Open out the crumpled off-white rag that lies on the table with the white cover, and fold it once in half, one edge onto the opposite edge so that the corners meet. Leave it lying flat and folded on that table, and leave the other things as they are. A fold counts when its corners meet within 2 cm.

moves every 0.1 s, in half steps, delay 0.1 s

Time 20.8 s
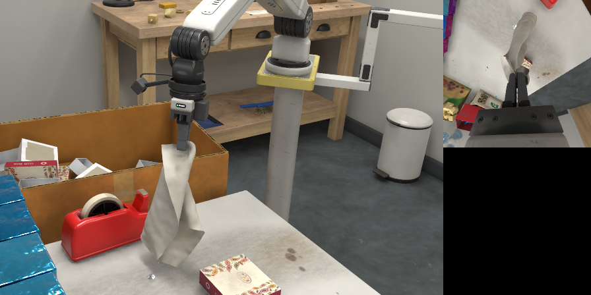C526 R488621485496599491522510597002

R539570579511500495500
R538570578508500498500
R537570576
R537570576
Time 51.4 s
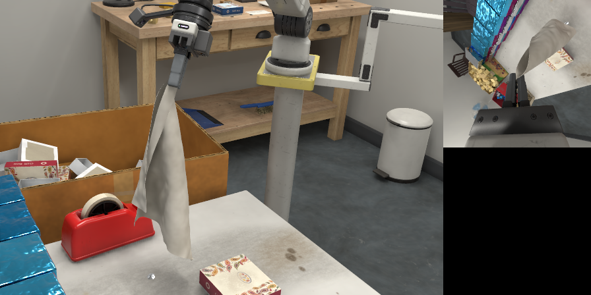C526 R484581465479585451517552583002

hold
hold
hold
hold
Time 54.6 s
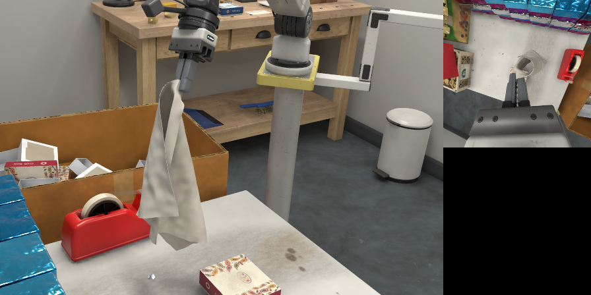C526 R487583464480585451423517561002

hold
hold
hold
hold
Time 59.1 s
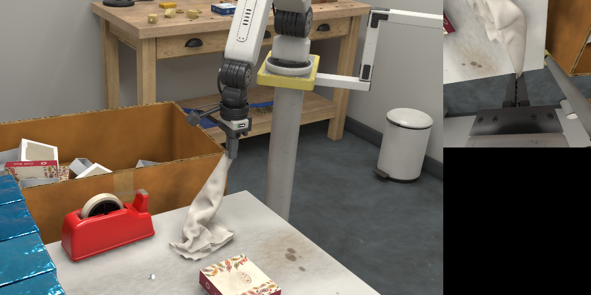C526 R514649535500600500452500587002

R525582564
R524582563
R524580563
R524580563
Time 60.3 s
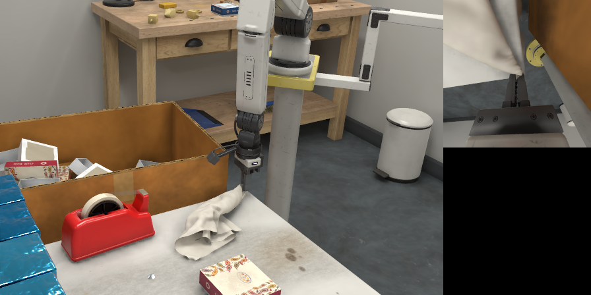C526 R525687565500600500451500587002

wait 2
R496480490
R491456477
R488428465
R485410456
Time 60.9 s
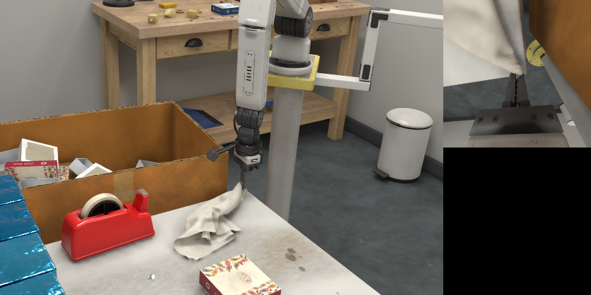C526 R524683563500600500451500587002

R482398448
R479394443
R478392441
R478394436
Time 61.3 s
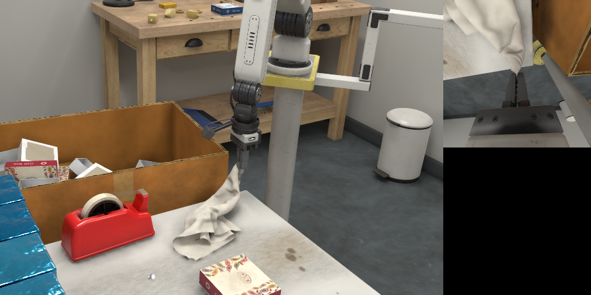C526 R520662552500600500451500587002

R477398432
R476400430
R474402431
R473402430
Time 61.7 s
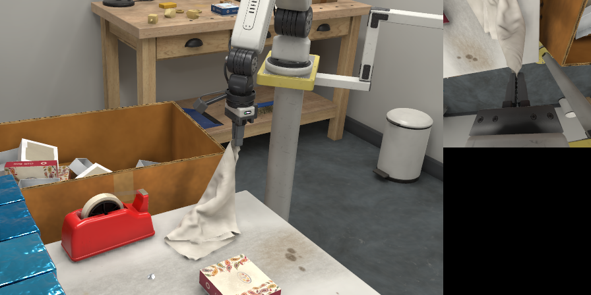C526 R516640538500600500451500587002

R474402427
R474404427
R473406425
R472410419
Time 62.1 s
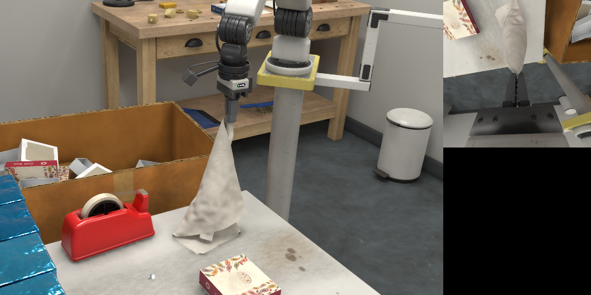C526 R510618522500600500451500587002

R469418411494500501500
R465426404485500507500
R463434396472500512500
R460442388463500516500
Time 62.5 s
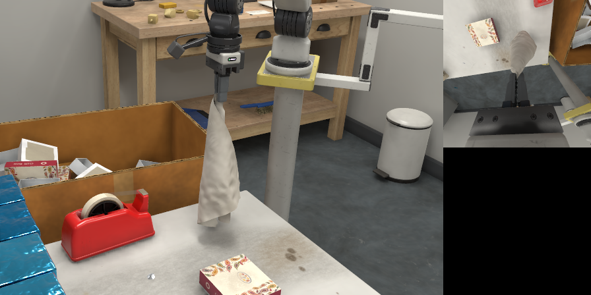C526 R503600504498600495451503587002

R458452381458500516500
R457458379457500517500
R459464382457500517500
R462466392458500516500
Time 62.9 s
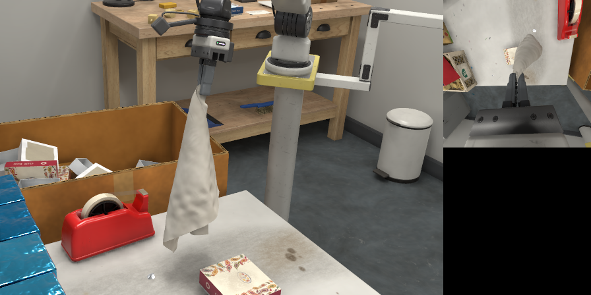C526 R495590479487594468450522584002

R470474416468500513500
R478480441477500509500
R487490468
hold
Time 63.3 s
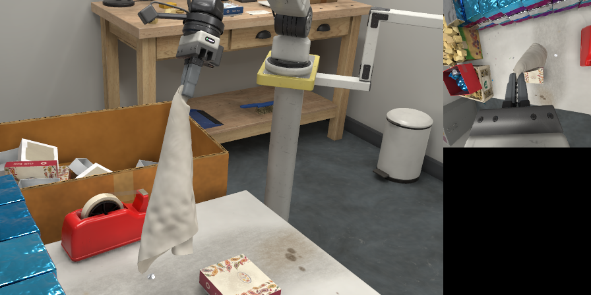C526 R489584461479582447447536577002

R499500498498500501500
hold
hold
hold
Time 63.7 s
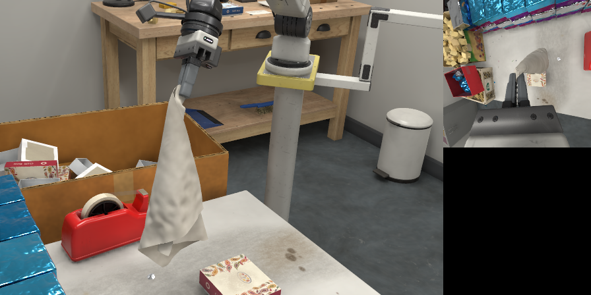C526 R488583459478581445447537576002

hold
hold
hold
hold
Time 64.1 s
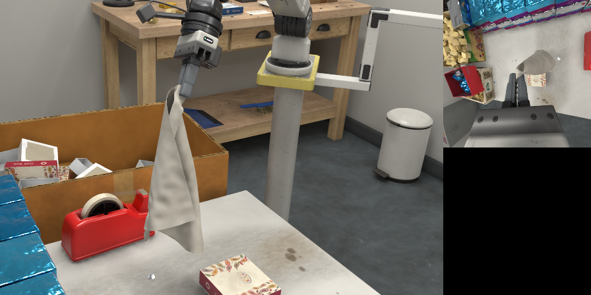C526 R488583459478581445447537576002

hold
hold
hold
hold
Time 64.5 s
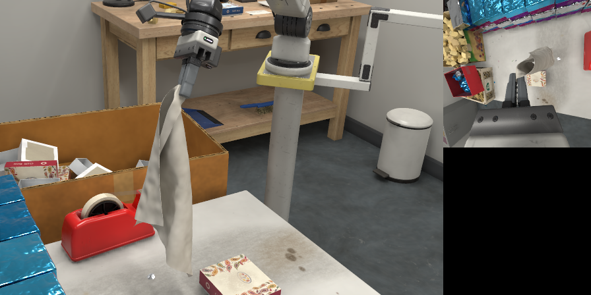C526 R488583459478581445447537576002

hold
hold
hold
hold
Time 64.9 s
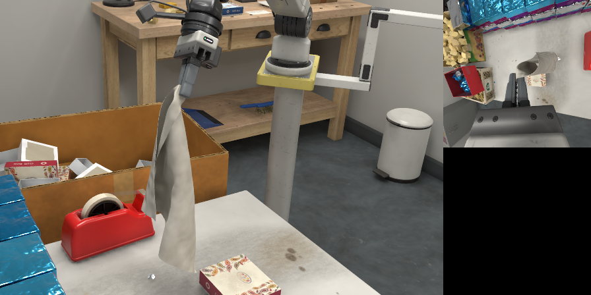C526 R488583459478581445447537576002

hold
hold
hold
hold
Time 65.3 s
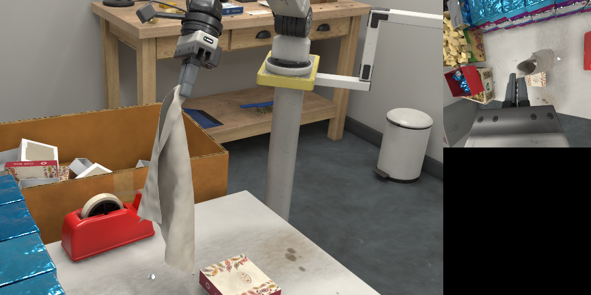C526 R488583459478581445447537576002

hold
hold
hold
hold
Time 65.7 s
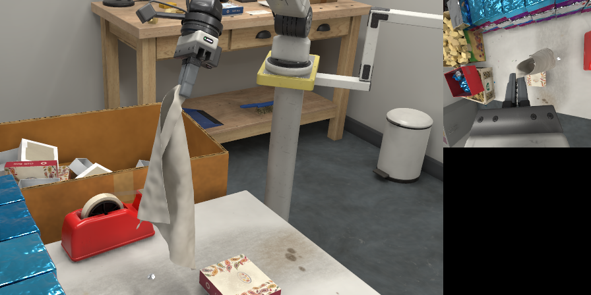C526 R488583459478581445447537576002

hold
hold
hold
hold
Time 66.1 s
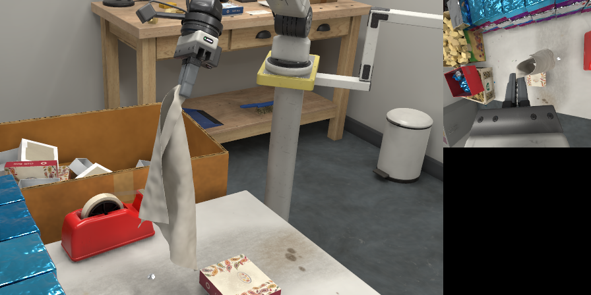C526 R488583459478581445447537576002

hold
hold
hold
hold
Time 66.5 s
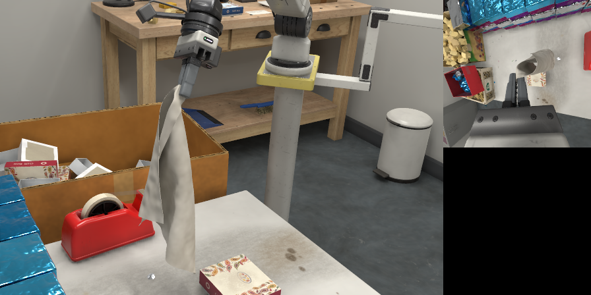C526 R488583459478581445447537576002

hold
hold
hold
hold
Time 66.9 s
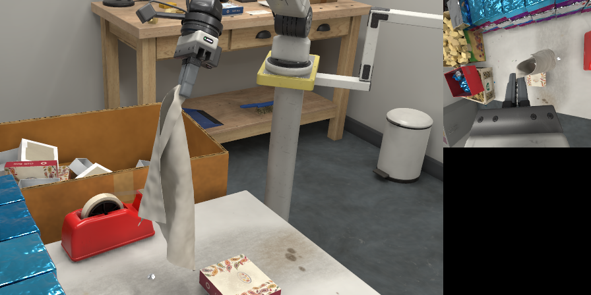C526 R488583459478581445447537576002

hold
hold
hold
hold
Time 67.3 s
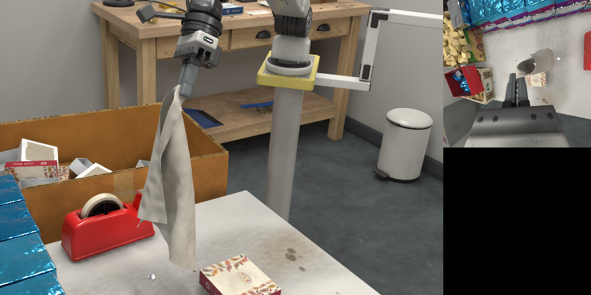C526 R488583459478581445447537576002

hold
hold
hold
hold
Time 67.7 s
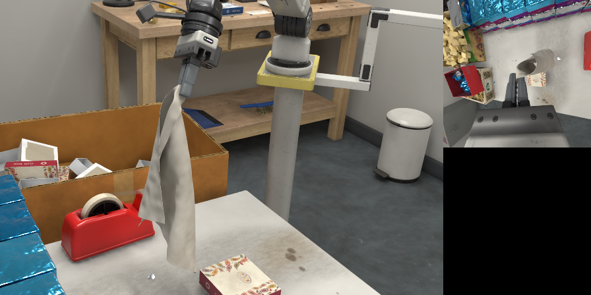C526 R488583459478581445447537576002

hold
hold
hold
hold
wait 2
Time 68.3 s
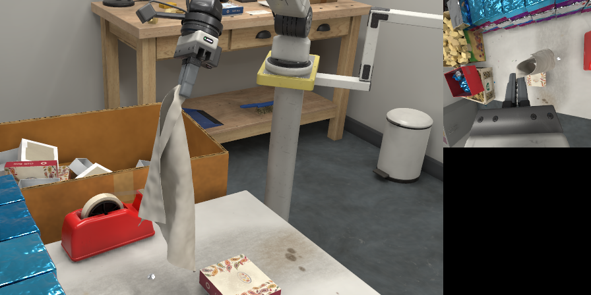C526 R488583459478581445447537576002

hold
hold
R500500500502494503500
R500502500502488508500
R500504500505482511500
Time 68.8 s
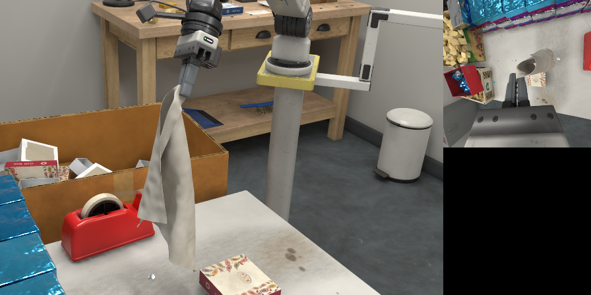C526 R488583459478581445445536575002

R500502500507478515500
R500502500506476517500
R502502499506474517500
R502504499506474517500
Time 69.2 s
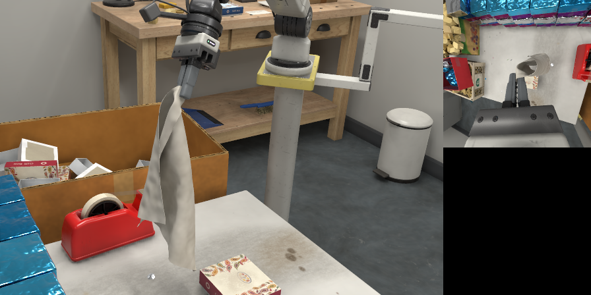C526 R488584459478581445431527567002

R501504497508474516500
R499504498508474516500
R500504500506474517500
R500502500506474517500
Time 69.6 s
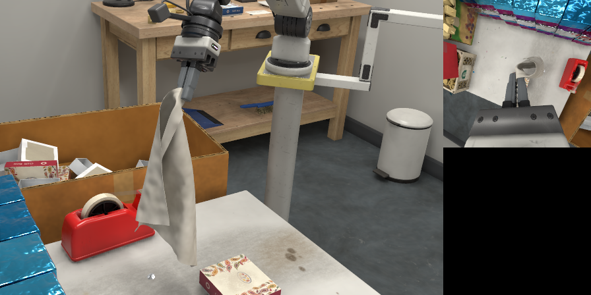C526 R488585459479581445417514554002

R502502499508476516500
R502504499506482513500
R500500500504486510500
hold
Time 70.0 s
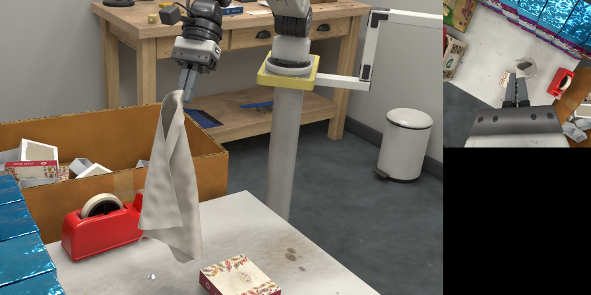C526 R488585459478581445408502539002

R500500500
hold
hold
hold
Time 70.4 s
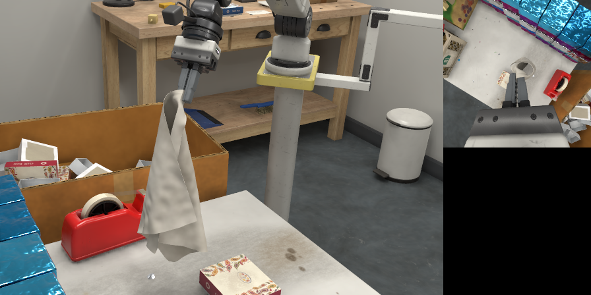C526 R488585459479581445407500536002

hold
hold
hold
hold
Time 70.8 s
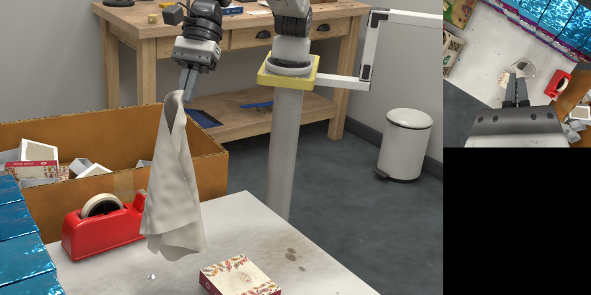C526 R488585459479581445407500536002

hold
hold
hold
hold
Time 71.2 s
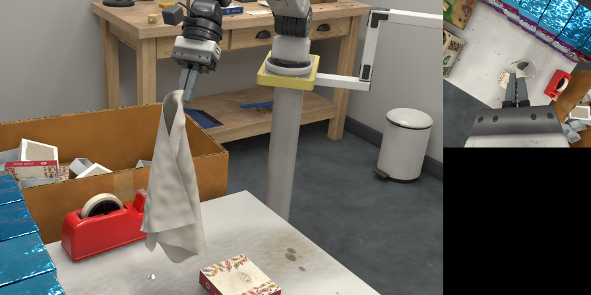C526 R488585459479581445407500536002

hold
hold
hold
hold
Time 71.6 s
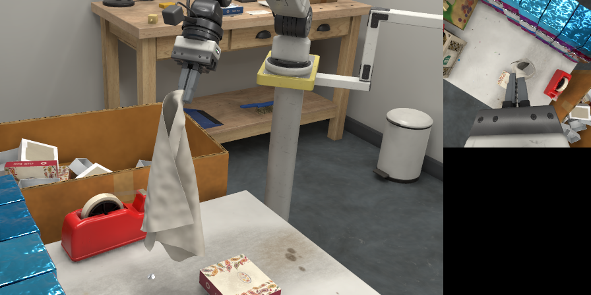C526 R488585459479581445407500536002

hold
hold
hold
hold
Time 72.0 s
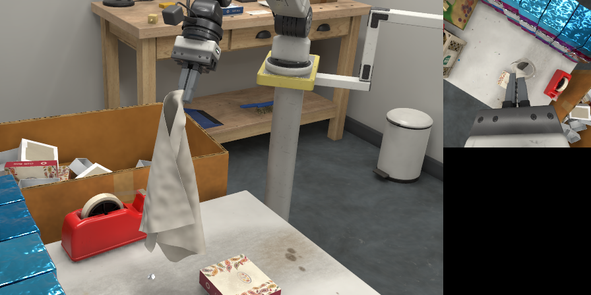C526 R488585459479581445407500536002

hold
hold
R498504501
R495518503505504497500
R492536510511508491500
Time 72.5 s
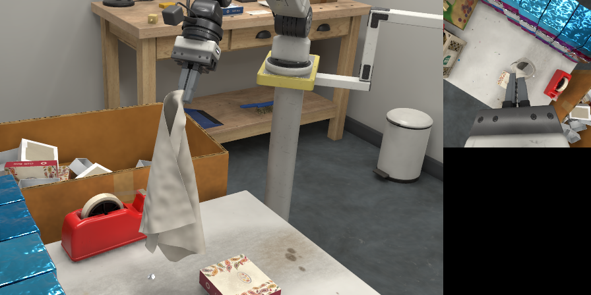C526 R488586459479581445407500536002

R493556519515512486500
R497568530521514485500
R507572545529512482500
R517570558535510481500
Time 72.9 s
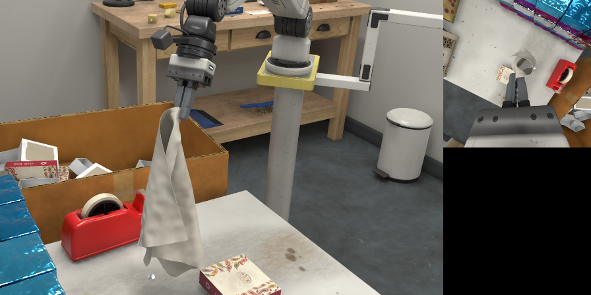C526 R487596463482588456410503544002

R523566565536508483500
R526566566535508484500
R527566568535508484500
R526564569533508485500
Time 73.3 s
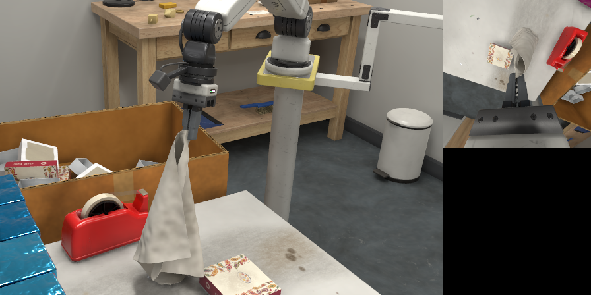C526 R491611476492598481414503551002

R525562567524508490500
R525560567515510493500
R526556566505510497500
R526556566502510499500
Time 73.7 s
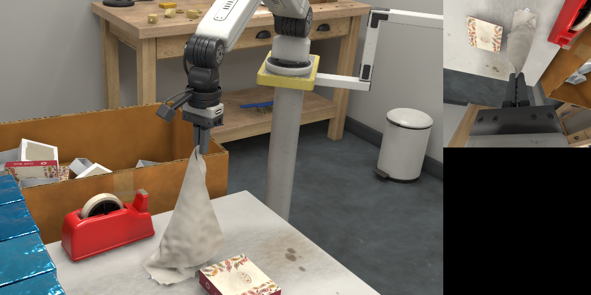C526 R497624490499600499417500556002

R526556566500510500500
R525556567500510500500
R525556567500510500500
R526556566500510500500
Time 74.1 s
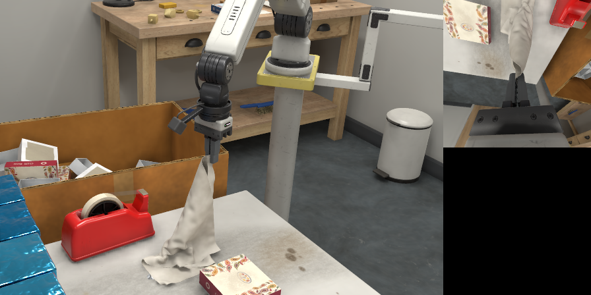C526 R502637505500600500422500562002

R525556564500510500500
R525556564502512499500
R525558567502512499500
R525558567500512500500
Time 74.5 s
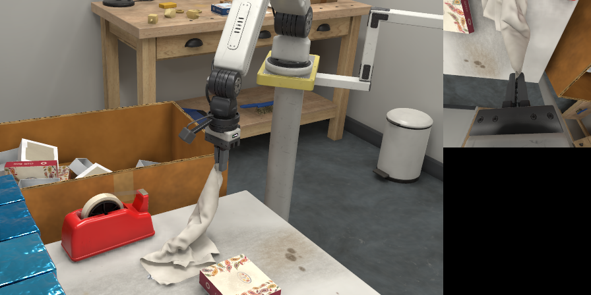C526 R507649519500600500427500568002

R526556566500514500500
R526556566500514500500
R526556566500516500500
R526556566500516500500
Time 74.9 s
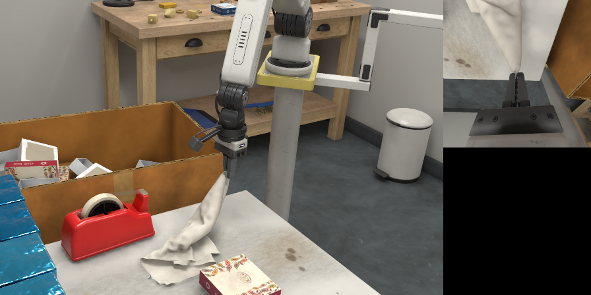C526 R513661533500600500434500575002

R526556566500516500500
R525556567500516500500
R523556565500518500500
R525556564500518500500
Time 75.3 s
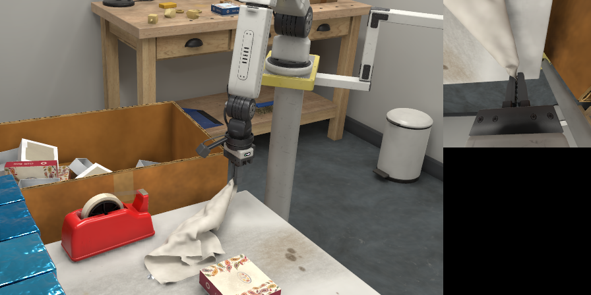C526 R518673547500600499443501582002

R524552563502514499500
R522546559502510499500
R519536547500508500500
R513524532
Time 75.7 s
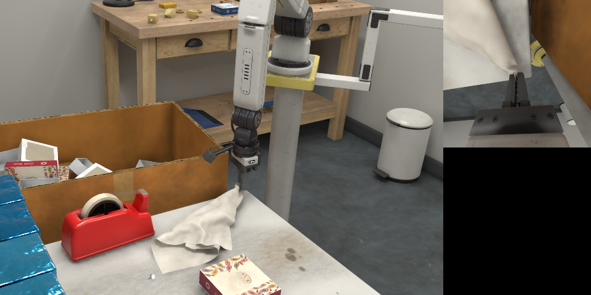C526 R523684561500600500452500588002

R506512517500502500500
hold
hold
hold
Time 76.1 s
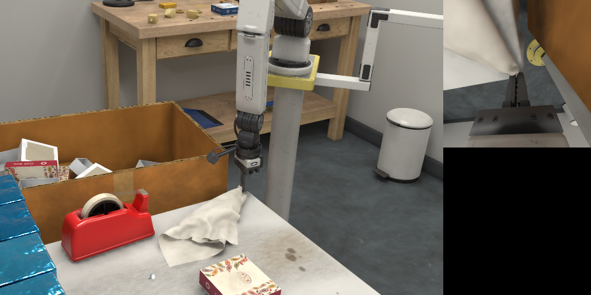C526 R525688565500600500454500589002

hold
hold
R500500500500500500526
hold
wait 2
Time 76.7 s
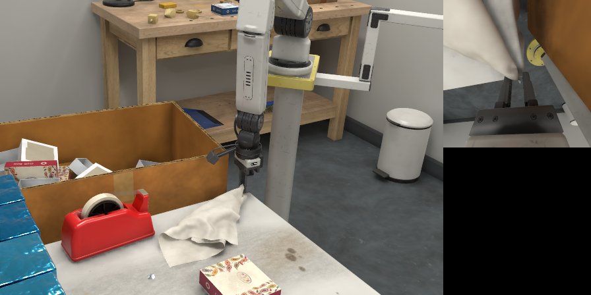C526 R525688565500600500454500589027

R500490500
R499472498
R494456487500504500500
R487448471500510500503
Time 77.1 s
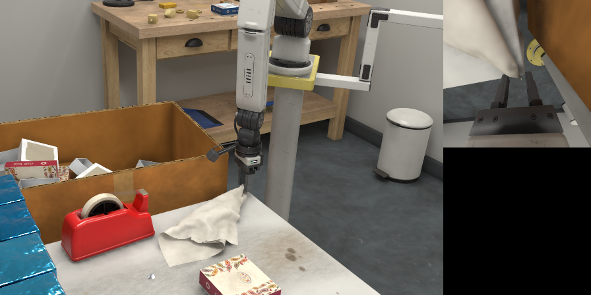C526 R525685565500600500454500589028

R475458447500526500510
R464482426500546500500
R458502408500558500508
R455510399500562500500
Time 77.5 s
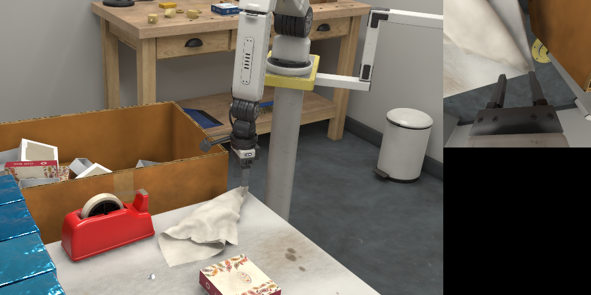C526 R520677554500600500472500596038

R453512395500560500506
R452512398500558500500
R457510411500550500504
R466506429500540500500
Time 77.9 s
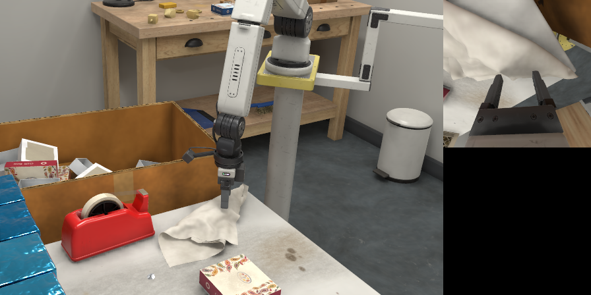C526 R510679533500600500516500599052

R478504452498526501500
R490502480498512501500
hold
R500500500
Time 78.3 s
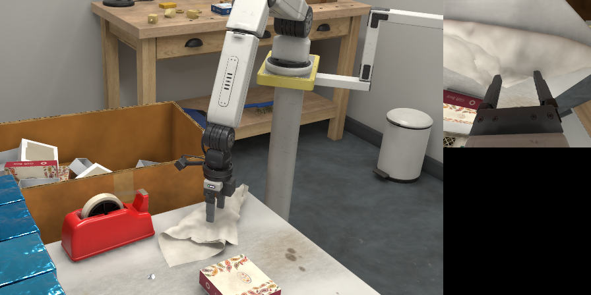C526 R505680522500600500536500593056

hold
R500508500
R500520500
R500530500
